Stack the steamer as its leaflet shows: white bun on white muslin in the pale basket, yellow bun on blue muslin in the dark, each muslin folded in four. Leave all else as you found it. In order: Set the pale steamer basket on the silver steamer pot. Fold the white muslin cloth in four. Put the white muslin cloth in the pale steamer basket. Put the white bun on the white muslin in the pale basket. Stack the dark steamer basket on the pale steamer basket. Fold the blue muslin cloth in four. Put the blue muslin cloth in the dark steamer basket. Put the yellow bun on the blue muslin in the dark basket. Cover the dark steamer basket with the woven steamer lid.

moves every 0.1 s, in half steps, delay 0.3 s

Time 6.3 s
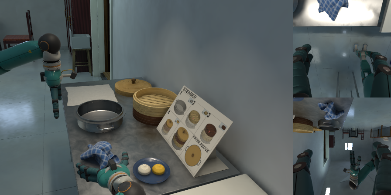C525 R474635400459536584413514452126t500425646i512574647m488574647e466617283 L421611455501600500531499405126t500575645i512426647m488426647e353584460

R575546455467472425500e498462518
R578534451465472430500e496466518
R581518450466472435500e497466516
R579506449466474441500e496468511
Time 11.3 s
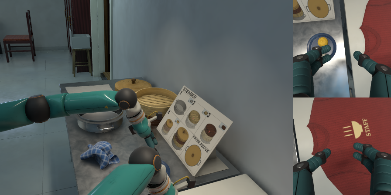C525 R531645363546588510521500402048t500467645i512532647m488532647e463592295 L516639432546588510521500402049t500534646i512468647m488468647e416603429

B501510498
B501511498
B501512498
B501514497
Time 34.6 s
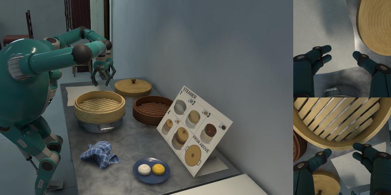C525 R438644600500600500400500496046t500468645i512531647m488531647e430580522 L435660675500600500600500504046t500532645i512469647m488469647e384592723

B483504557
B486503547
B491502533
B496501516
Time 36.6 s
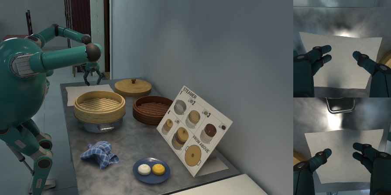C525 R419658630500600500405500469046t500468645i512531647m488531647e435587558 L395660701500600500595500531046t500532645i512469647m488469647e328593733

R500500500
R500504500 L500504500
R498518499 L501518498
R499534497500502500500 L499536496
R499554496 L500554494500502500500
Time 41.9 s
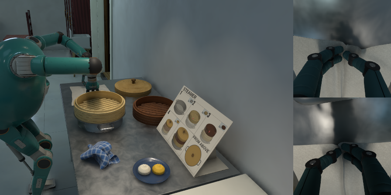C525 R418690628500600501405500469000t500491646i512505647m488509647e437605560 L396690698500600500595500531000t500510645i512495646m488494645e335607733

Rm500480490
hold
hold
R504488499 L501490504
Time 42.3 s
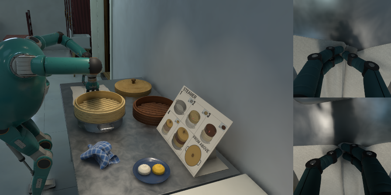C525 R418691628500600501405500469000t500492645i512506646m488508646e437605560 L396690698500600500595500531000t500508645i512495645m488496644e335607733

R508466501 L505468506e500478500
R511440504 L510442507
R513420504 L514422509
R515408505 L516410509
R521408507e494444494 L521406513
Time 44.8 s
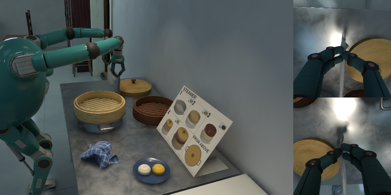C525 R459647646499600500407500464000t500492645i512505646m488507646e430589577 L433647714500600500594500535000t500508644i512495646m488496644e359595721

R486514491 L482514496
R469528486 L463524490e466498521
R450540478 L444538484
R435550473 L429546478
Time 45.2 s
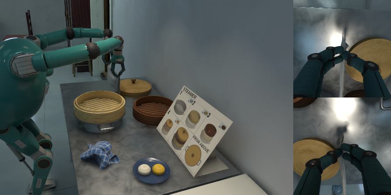C525 R459647646500600500407500464000t500492645i512505646m488507646e430589576 L433647714500600500594500535000t500508644i512495646m488496644e359595722

R426554470 L422552473
R424558470 L420554473
R424558470e509510471 L419556472
R422558469 L419556472
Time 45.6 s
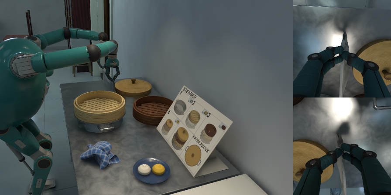C525 R448655642500600501407500464000t500492645i512505646m488507646e433591568 L422655710500600500594500535000t500508644i512495646m488496644e349596727

R420558468 L419556472
R422558469 L419554472m500516492
R422558469 L419554472
R422558469 L419554472e458496508
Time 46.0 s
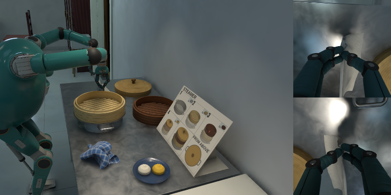C525 R433665636500600500407500464000t500492645i512505646m488507646e436593562 L408665704500600501594500535000t500507644i512495646m488496644e337598732

R423556472 L421552471e460500506
R429552473 L429548473e465508506
R444540478 L443538480e474506504
R459532483 L459528485e482502505
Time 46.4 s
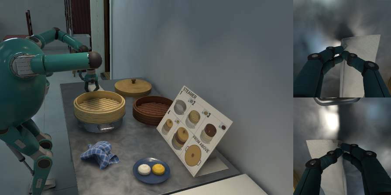C525 R414679629500600500407500465000t500492645i512505646m488507646e436598561 L388679697500600501594500535000t500507644i512495646m488496645e327599734

R480516491 L477514493
hold
L498500499498500499500
hold
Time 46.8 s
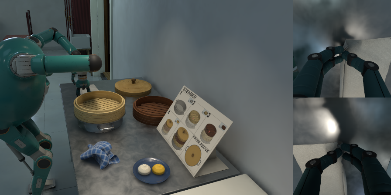C525 R402687624500600500406500465000t500492645i512505646m488507646e436603563 L376687693500600501594500535000t500507644i512495646m488496644e322600735

hold
Rt500525485m500481490 Lt500477486m500515492
Rt500515491i500489494m500489494 Lt500486492i500509495m500507496
Rt500496498i500507499m500506499 Lt500505499i500492500m500490501
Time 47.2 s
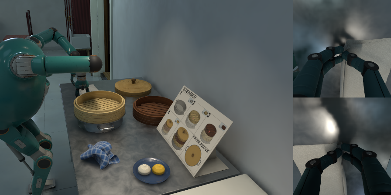C525 R401688624500600500406500465000t500492645i512505646m488507646e436603563 L375688692500600500594500535000t500507644i512495646m488496644e321600735

Rt500482501i500519501m500518501 Lt500518501i500480501m500479502
Rt500479502i500521501m500520502 Lt500522501i500478501m500477502
Lt500517501m500484501
Rt500493500i500507500m500506500 Lt500507500i500493500m500493500
Rt500499500 Lm500499500
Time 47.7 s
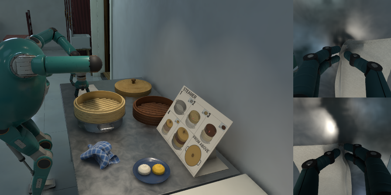C525 R401688624500600500406500465016t500483645i512516646m488517646e436603563 L375688693500600500594500535016t500517645i512484646m488484646e321600735

hold
hold
R500480500t500496500i500504500m500504500 L500480500t500503500i500496500m500496500
R499458502500498500500 L501458498500498500500
R505444518500482500500 L506446487502486501500
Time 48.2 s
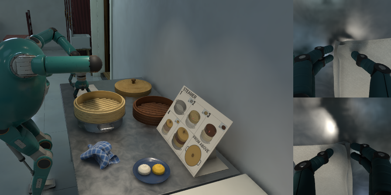C525 R401688624500600500406500465037t500472646i512527647m488526646e436603563 L375688692500600500593500535038t500528645i512473646m488473646e321600735

R511444537500462500500 L515444473500472500500
R522460562500438500500 L523460455500452500500
R529478582498420499500 L529478440499436502500
R532484590498410499500e477500566 L533484435499430502500
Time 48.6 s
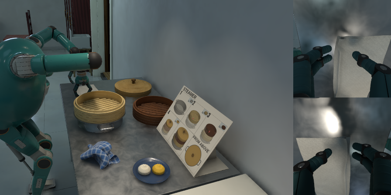C525 R402678627500600500410500456044t500469646i512530647m488530646e436599563 L376678690500600500591500542044t500531645i512470646m488470646e320597735

R532484590500408500500e476504564 L533484435500428500500
R532484590503408499500e471508564 L532484432500428500500e578512479
R531486587503410499500 L529486434500430500500e575510475
R528484578503418499500 L529486442501438498500e568508471
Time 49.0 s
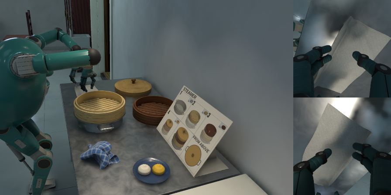C525 R409673645500600499452499412045t500468646i512530647m488530646e432597574 L383673677500600500561500579045t500531645i512469646m488470646e332599733

R523490566501430498500 L524490451500446500500e557510474
R518490550501448498500 L518490464500460500500e540504479
R511496531501466498500 L512494476500474500500
R505498516503484499500 L506498487498486499500
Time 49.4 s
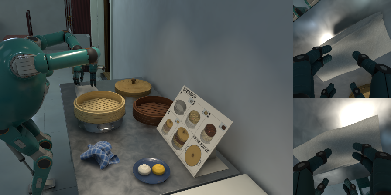C525 R415670663499600500514500401045t500468646i512530647m488530646e425599588 L389670664500600500516500599045t500531645i512469646m488470646e349602728

hold
R502500501500498500500 L500500500500500500500
hold
hold
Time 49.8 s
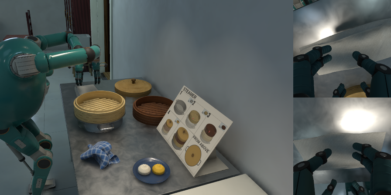C525 R417669669500600500535500406045t500468646i512530647m488530646e421600595 L391669659500600500498500600045t500531645i512469646m488470646e355603724

R497518503 L497518503
R496538507 L494538506
R493560508 L493556510
R493570510 L493568510
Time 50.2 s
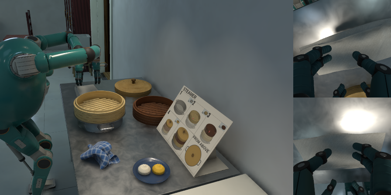C525 R417669669500600500536500407045t500468646i512530647m488530646e420600595 L391669659500600500499500600045t500531645i512469646m488470646e355603724

R493568510 L493566508
R496558507 L493556508
R499544504 L496542505
R499530502 L499530502e501510498
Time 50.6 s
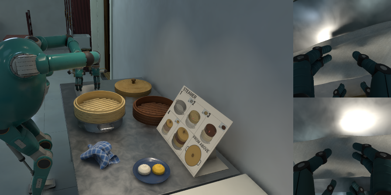C525 R415682671499600500536500407045t500468646i512530647m488530646e418607598 L390682661500600500499500600045t500531645i512469646m488470646e354609725

R500514500 L500516500
hold
R500506500 Lt500500501
Lm500499501
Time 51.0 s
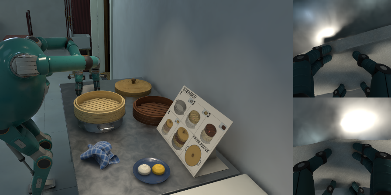C525 R415691672499600500536500407045t500468646i512530647m488530646e416613600 L389690662500600500499500600044t500531645i512470646m488470646e353614725

Rm500501501 Li500499501
hold
L500506500
Lt500501500m500499501
hold
Li500499501
Rm500502501 L499508502m500498501
Rt500502500i500499501m500500501 Lt500498500i500501501m500501501
Rt500505500i500496501m500496501 Lt500495500i500505500m500505500
Rt500505500i500495500m500495500
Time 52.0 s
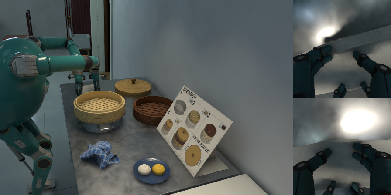C525 R415691672500600500536500407045t500468646i512530646m488530646e416613600 L389690662500600500499500600044t500532646i512470647m488471647e353614725

Rt500505500i500495500m500495500 Lt500495500i500505500m500505500
Rt500505500i500495500m500495500 Lt500495500i500505500m500505500
Rt500505500i500495500m500495500 Lt500495500i500505500m500505500
Rt500505500i500495500m500496500 Lt500495500i500504500m500505500
Rt500505500i500496500m500496500 Lt500495500i500504500m500504500
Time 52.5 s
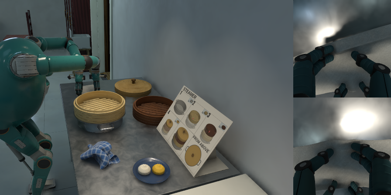C525 R415691672500600499536500407036t500473646i512526646m488526646e416613600 L389690662500600500499500600036t500528645i512475646m488475646e353614725

Rt500505500i500496500m500496500 Lt500496500i500504500m500504500
Rt500505500i500496501m500496501 Lt500496500i500504500m500504500
Rt500505500i500496501m500497501 Lt500496501i500504501m500504501
Rt500505500i500496500m500496500 Lt500496501i500503501m500504501
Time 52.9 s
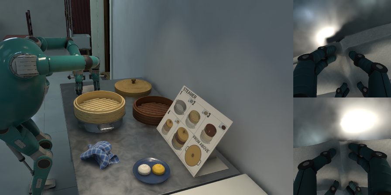C525 R415691672500600500536500407024t500479646i512521646m488521646e416613600 L389690662500600500499500600025t500522645i512480646m488480646e353614725

Rt500505500i500495500m500496500 Lt500496500i500504500m500504500
Rt500505500i500495500m500496500 Lt500495500i500505500m500505500
Rt500505500m500496500 Lt500495500i500505500m500505500
Rt500505500i500496500 Lt500496500i500504500m500504500
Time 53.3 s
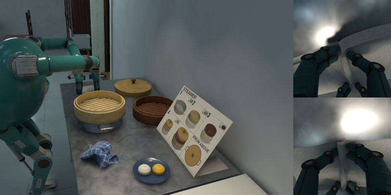C525 R415691672500600500536500407014t500485645i512516646m488516646e416613600 L389690662500600500499500600016t500518646i512485646m488485647e353614725

Rt500505500i500496500m500496500 Lt500498500i500504500m500505500
Rt500505500i500496500 Lt500501500i500505500m500505500
Rt500503500i500495500m500496500 Lm500505500
R503506499t500500499i500495500m500495500 Li500505500m500506500
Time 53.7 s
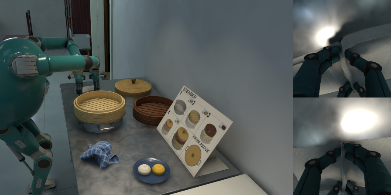C525 R415691672500600500536500407005t500490645i512512646m488513646e416614600 L389690662501600500499500600008t500514645i512489646m488489647e353614725

Ri500494500 Li500505500m500506500
Rt500500499i500494499m500494499 Li500505500m500501500
Ri500494500m500494500 Lm500502499
Rt500501500i500499500 Lt500488495i500508496m500509496
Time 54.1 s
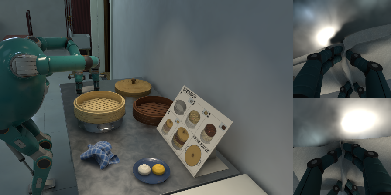C525 R415690672499600500536500407001t500492646i512509647m488511647e416613599 L389690662501600500499500600005t500515645i512494647m488493647e353614725

Rm500494499 Lt500478490i500515492m500517492
Rt500504499i500496499m500497499 Lt500474486i500518489m500520489
Rt500514494i500488495m500490495
Rt500523487i500481490m500482490
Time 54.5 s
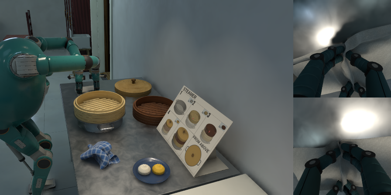C525 R415690672500600500536500407000t500489646i512505648m488507647e416613599 L389690662501600500499500600000t500514645i512498646m488496646e353614725

Rt500528483i500477487m500478488
hold
hold
R502488501 L497488501
R502464501 L497464501
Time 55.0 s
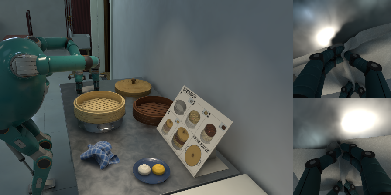C525 R415690672499600500536500407000t500490646i512504647m488506647e416613599 L389690662500600500499500600000t500512644i512498646m488498645e353614725

R504436499 L498438499
R503416499 L497418497
R502402501 L497406497
R504398499500502500500 L501402498e498440499
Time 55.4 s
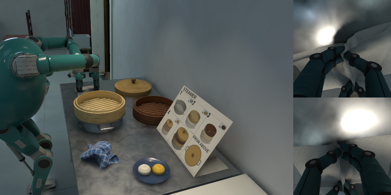C525 R415685672499600500536500407000t500491645i512504647m488505646e417611599 L389685662500600500499500600000t500511644i512498646m488498645e353612726

R508398496500504500500 L503402497e499440497
R512398489500504500500 L507402492499502502500e504448493
R520400477500508500500 L517406485e517456485
R530408465500512500500 L527414475500504500500e531462476
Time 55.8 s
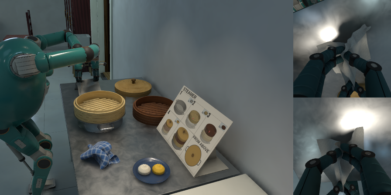C525 R415665672500600500535500406000t500491645i512504647m488505646e418600597 L390664662500600500499500600000t500511644i512498646m488498645e352601726

R540416454500514500500 L536424465500508500500e542464467
R547428444500518500500 L542434461499508502500
R554438435500520500500 L547444456500508500500
R558450430500522500500 L553454452502510501500
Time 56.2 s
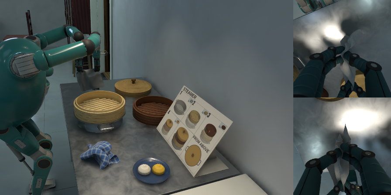C525 R420644666500600500529500404000t500491645i512504647m488505646e421588592 L394643658501600500502500600000t500511644i512498646m488498645e355590723

R559454426499524502500 L556458448500510500500
R560456424497524501500 L556462448500510500500
R560462424498522499500 L556466448500510500500
R560466423500524500500 L559472447501512498500
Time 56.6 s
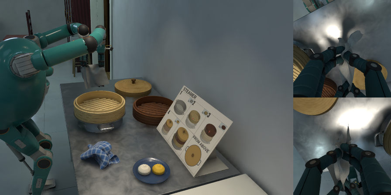C525 R431632652500600501514501401000t500491645i512504647m488504646e427581579 L405631648500600500509500600000t500511644i512498646m488498645e366585714

R563470421500526500500 L561476446501512498500
R563474419500524500500 L564480445501514498500
R562480417500524500500 L566484445501514498500
R562484417498526499500 L566490445500514500500
